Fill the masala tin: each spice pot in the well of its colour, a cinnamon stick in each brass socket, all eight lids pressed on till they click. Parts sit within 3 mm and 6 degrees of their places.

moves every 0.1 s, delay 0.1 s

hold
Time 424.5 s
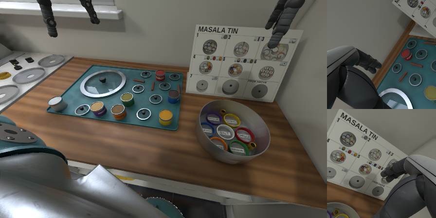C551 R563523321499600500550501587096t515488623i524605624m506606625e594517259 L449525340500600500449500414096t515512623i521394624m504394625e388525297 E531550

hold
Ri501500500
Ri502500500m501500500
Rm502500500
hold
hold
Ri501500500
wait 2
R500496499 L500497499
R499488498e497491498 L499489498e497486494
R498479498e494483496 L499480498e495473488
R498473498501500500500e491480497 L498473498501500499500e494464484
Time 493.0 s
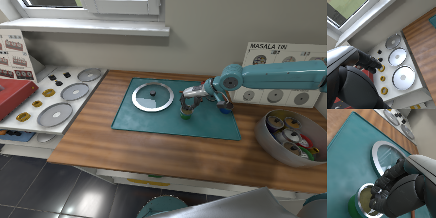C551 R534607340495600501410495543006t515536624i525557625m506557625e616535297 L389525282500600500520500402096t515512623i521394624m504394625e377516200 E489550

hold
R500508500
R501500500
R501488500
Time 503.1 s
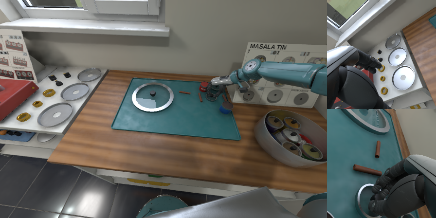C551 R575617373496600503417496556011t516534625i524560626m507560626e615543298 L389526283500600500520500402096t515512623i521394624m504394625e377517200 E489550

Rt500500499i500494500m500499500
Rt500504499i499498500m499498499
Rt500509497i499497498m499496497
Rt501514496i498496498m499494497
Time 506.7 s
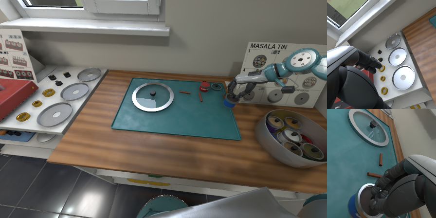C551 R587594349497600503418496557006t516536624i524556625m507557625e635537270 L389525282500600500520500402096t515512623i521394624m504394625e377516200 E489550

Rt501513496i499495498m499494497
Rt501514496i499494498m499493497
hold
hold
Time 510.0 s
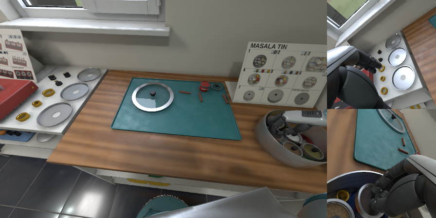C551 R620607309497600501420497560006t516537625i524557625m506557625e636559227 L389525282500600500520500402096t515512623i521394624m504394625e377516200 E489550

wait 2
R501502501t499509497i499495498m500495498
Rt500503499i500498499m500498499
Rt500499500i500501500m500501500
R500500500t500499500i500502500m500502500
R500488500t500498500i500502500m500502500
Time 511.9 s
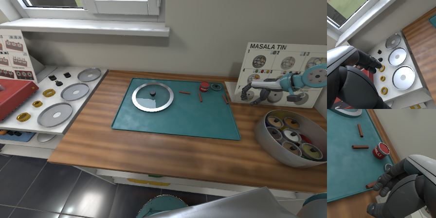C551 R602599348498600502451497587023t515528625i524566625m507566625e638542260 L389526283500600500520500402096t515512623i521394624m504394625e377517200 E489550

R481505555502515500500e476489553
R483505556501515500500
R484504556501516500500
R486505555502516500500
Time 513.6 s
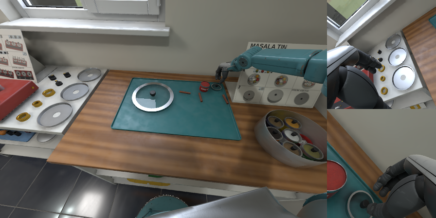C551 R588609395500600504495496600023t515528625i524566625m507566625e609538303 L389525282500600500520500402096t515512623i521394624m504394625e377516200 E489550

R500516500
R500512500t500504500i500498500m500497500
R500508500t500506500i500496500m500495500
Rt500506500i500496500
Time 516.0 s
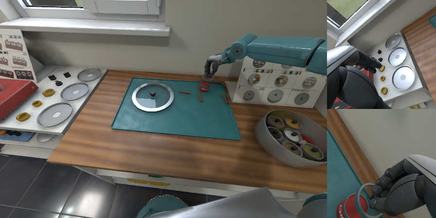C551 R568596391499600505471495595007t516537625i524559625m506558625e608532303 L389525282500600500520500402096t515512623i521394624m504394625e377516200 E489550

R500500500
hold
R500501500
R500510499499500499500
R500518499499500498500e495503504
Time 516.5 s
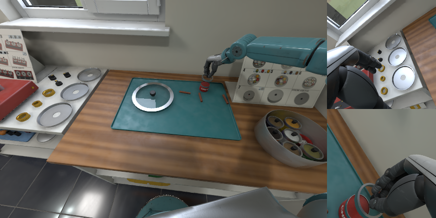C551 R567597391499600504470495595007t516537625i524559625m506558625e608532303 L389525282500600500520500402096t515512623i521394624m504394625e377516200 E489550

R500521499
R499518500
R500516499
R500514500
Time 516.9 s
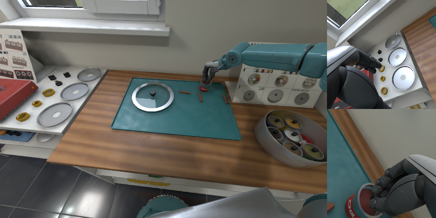C551 R567605390501600504470497595007t516537625i524559625m506558625e606534305 L389525282500600500520500402096t515512623i521394624m504394625e377516200 E489550

R500513500
R500511500
R500511500500499499500t500512496m500495499
R500509500t500513496i499495499
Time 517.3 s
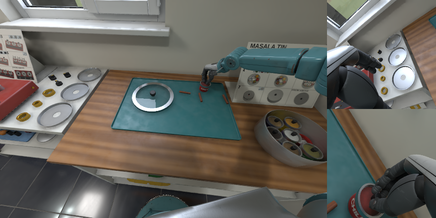C550 R567608391500600505470496595006t515536625i524558625m506557625e606537306 L389525282500600500520500402096t515512623i521394624m504394625e377516200 E489550

R501499500499500499500t500515495i499495498m500494498
R501487500
R500473500
R500461500t500513496e504480495
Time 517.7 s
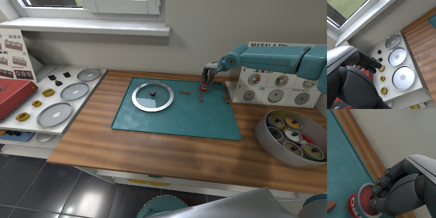C551 R567605390501600504470497595006t515537625i524558625m507558626e606536304 L389525282500600500520500402096t515512623i521394624m504394625e377516199 E489550

R500464499t499510497i499496499m499495498e503482496
R500471500t499511497
R500484500t500512496i499495499m500494498
Rt500514495i499494498m500493497
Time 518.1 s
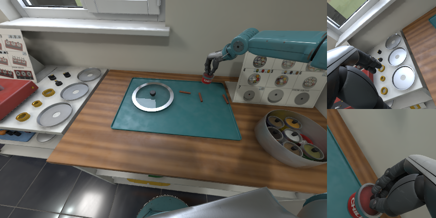C551 R567591390501600504470497595007t515537625i524559625m506558626e608529303 L389525282500600500520500402096t515512623i521394624m504394625e377516200 E489550

hold
hold
R507492493
R515485485
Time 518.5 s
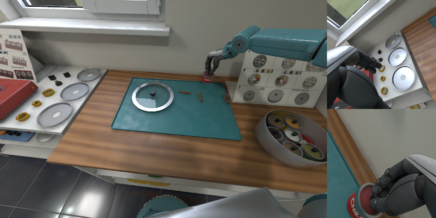C551 R567591390501600504470497595006t515537625i524558625m507558626e608529303 L389525282500600500520500402096t515512623i521394624m504394625e377516200 E489550

R527483475
R535488468500499500500
R539492464
R540495463500499500500
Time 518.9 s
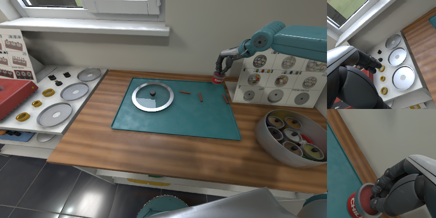C551 R579585379502600504469496595006t515537625i524558625m507558626e619528293 L389525282500600500520500402096t515512623i521394624m504394625e377516200 E489550

R540497462500499500500
R540498462500498500500
R540499462
R540499462
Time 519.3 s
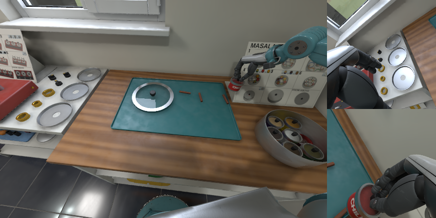C551 R596583364501600506467495594006t515537624i524558625m507558626e632534275 L389525282500600500520500402096t515512623i521394624m504394625e377516200 E489550

R540499462500499500500
R540499461500498500500
R540499461e506524458
R540499462499499499500e503525461
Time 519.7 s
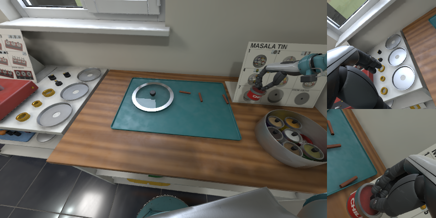C551 R613583348501600506466495594006t515537624i524558625m507558626e639542256 L389525282500600500520500402096t515512623i521394624m504394625e377516200 E489550

R539499462499498500500e500523463
R540500461500498500500e498520465
R540499461e496518468
R540500461500499499500e494518470
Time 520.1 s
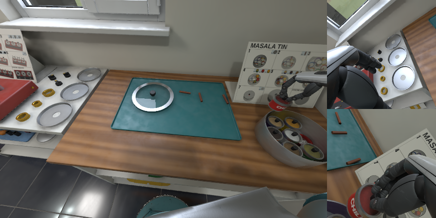C551 R629583332501600507464494593006t515537624i524558625m507558626e639552240 L389525282500600500520500402096t515512623i521394624m504394625e377516200 E489550

R539499462500498499500e494513475
R539501462499498500500t501513496i498494498m499492496e494511479
R538502463500498500500
R535503466500498500500
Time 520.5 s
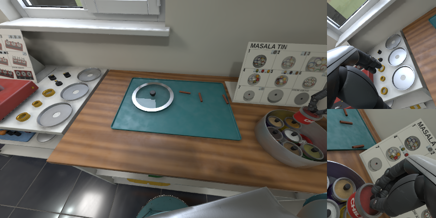C551 R645583316502600508461494592006t515537625i524558625m506558626e637558228 L389525282500600500520500402096t515512623i521394624m504394625e377516200 E489550

R528506473
R519507482
R510505491
R503501497
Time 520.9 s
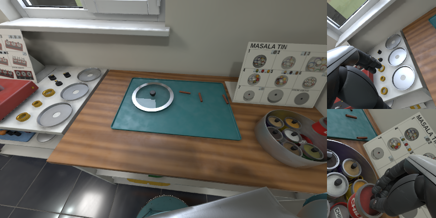C551 R656586306502600508460493591006t515537625i523558625m506557625e635560223 L389525282500600500520500402096t515512623i521394624m504394625e377516200 E489550

hold
hold
hold
R499513500499499500500
R499527500498499500500e497508499
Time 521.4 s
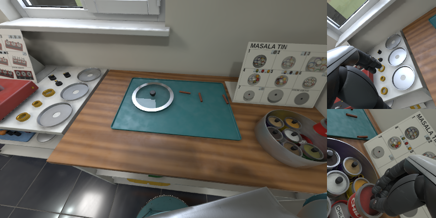C551 R656586306502600508460494591006t515537625i523558625m506557625e635560223 L389525282500600500520500402096t515512623i521394624m504394625e377516200 E489550

R500536500498500500500e496510498
R500538500498500500500e495511497
R500531500
R500521500
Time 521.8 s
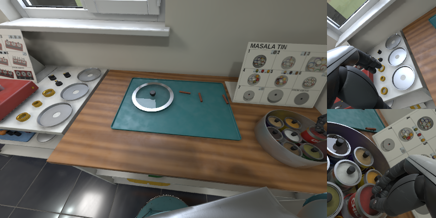C551 R656601306502600504459497591006t515537625i523558625m506557625e634564222 L389525282500600500520500402096t515512623i521394624m504394625e377516200 E489550

R500515500
R500513499
R500508500
hold
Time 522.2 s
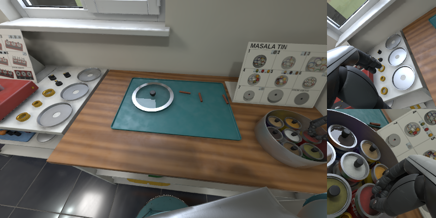C551 R656607305502600504459497591006t515537625i523558625m506557625e633566222 L389525282500600500520500402096t515512623i521394624m504394625e377516200 E489550

hold
R500501500
hold
Rt500507498i500497499m500497499
R500502500t500499500i500499500m500499500
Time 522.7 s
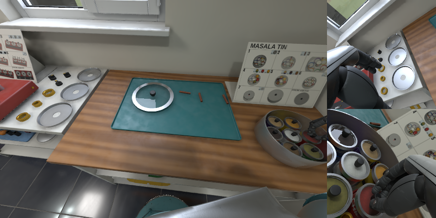C550 R656607306502600505459496591008t515535625i524558625m506557625e633566222 L389525282500600500520500402096t515512623i521394624m504394625e377516200 E489550

Ri500501500m500501500
R500501500t500499500i500502500m500502500
R500495500t500499500i500503500m500503500
R500483500t500498500i500503500m500503500
R500474500t500492499i500508500m500507500
R500473500t500493499i500506500
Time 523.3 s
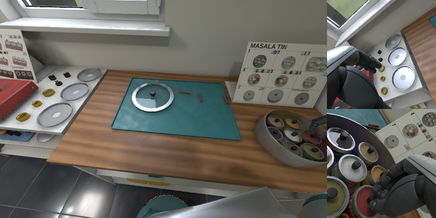C551 R656603305502600505459496591013t515533625i524562625m506561625e633565222 L389525282500600500520500402096t515512623i521394624m504394625e377516200 E489550

R500480500i500503500e502497503
R500490500t500498500m501501500
hold
hold
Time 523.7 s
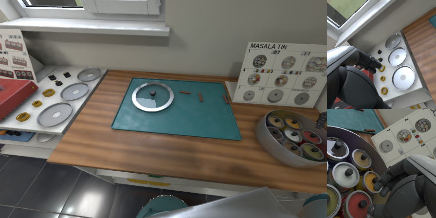C551 R656596305502600505459497591024t515527624i524566625m506566626e634563222 L389525282500600500520500402096t515512623i521394624m504394625e377516200 E489550

hold
Ri500502501
Rt500491502i499512503m499492494
Rt500477502i497526502m498479476
Rt501466499i496532499m499478459
Rt501469497i493528496m500487462
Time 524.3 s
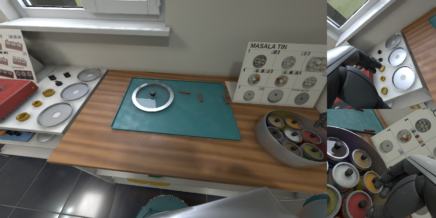C551 R656596305502600504459497591033t515519626i523578628m506556618e634563222 L389525282500600500520500402096t515512623i521394624m504394625e377516200 E489550

Rm501496474
hold
Ri498502499m501500495
Rm500501496
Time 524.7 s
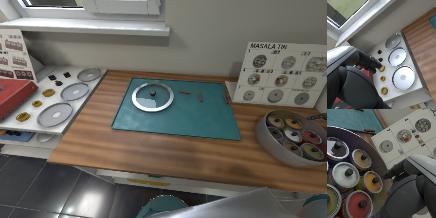C551 R656596305502600504459497591070t515489623i516605624m506542578e634563222 L389525282500600500520500402096t515512623i521394624m504394625e377516200 E489550

R496496503500501500500t499509501i499495501
R489488509t500511501i500490501
R479483517500502500500t500512501i500485500
R469483524500503500500t500510498i500486495
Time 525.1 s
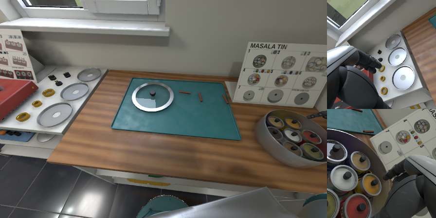C551 R654594307502600504460497592062t515495624i515600625m506543574e634562223 L389525282500600500520500402096t515512623i521394624m504394625e377516200 E489550

R462486530500504500500t500510492i500487487
R458490533501504500500t500513484i501488484e505494515
R457492533501504500500t500510484i501490487e506492521
R457493533501504501500t501509489i502490494e506490523
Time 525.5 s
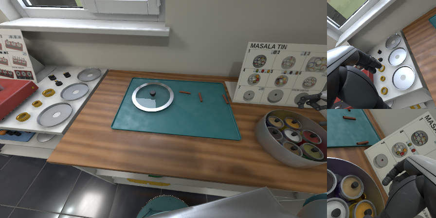C551 R639588318502600504465497594038t516510618i515581614m506544574e637559228 L389525282500600500520500402096t515512623i521394624m504394625e377516200 E489550

R456495533500504501500t501511495i501490499e506487528
R456495533501505501500t501510498i501488500
R456497533501506500500t501511499i500495500
R456499533501506500500i501495500
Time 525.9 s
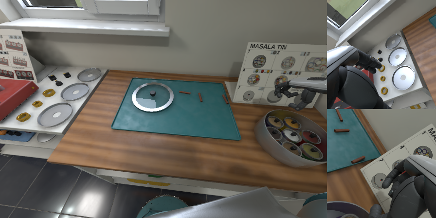C551 R621586332502600504471497596019t517522607i517568608m506543574e639554239 L389526282500600500520500402096t515512623i521394624m504394625e377516200 E489550

R456501533501506501500t501505500
R456503532501506501500t500494500i501496499
R455505531501507501500t500496500i500499500
R455507530501507501500t500501500
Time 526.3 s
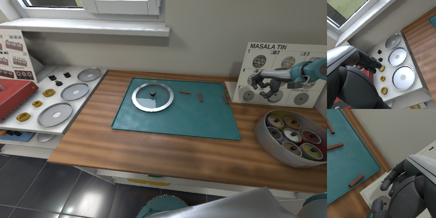C551 R602587346502600504479497598010t517529606i518564608m506543574e639543256 L389526282500600500520500402096t515512623i521394624m504394625e377516200 E489550

R455510530501508501500t500503500
R456512529501508501500t500505500
R455514528501508501500t500501499i500498499
R456516527501509501500t500502500i499500500e467485549
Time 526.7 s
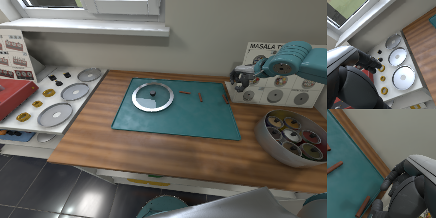C551 R584591358502600504490496599010t517528607i518564608m506543574e632534276 L389526282500600500520500402096t515512623i521394624m504394625e377516200 E489550

R456519526501509501500
R457521525501509500500i500501500
R457524524501510500500
R457525524501510501500
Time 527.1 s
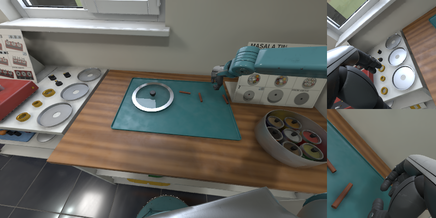C551 R566598369502600504503496600009t517530606i518564608m506543574e617530296 L389525282500600500520500402096t515512623i521394624m504394625e377516200 E489550

R458526523501510501500e452510533
R460525522501510501500e450512529
R467524519501509500500
R476521514501507500500
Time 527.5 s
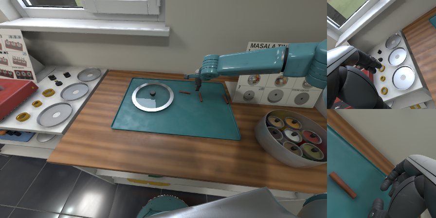C551 R548609378502600504517496598008t517531606i518564608m506543574e597533310 L389525282500600500520500402096t515512623i521394624m504394625e377516200 E489550

R486515508501505500500
hold
hold
hold
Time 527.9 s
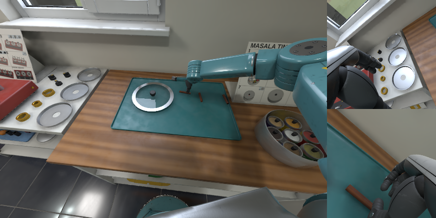C551 R541615382502600505525495597008t517531606i518564608m506543574e586538314 L389525282500600500520500402096t515512623i521394624m504394625e377516200 E489550

R500500500
R498501501
R489505502
R479511504500500501500
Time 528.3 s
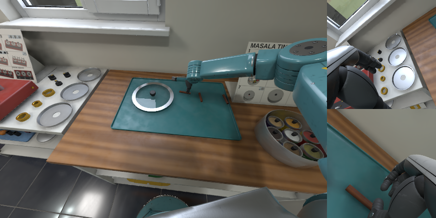C551 R541615382502600505525495597008t517531606i518564608m506543574e586538314 L389525282500600500520500402096t515512623i521394624m504394625e377516200 E489550

R476517505
R481521504
R489520502e484511502
R496515501
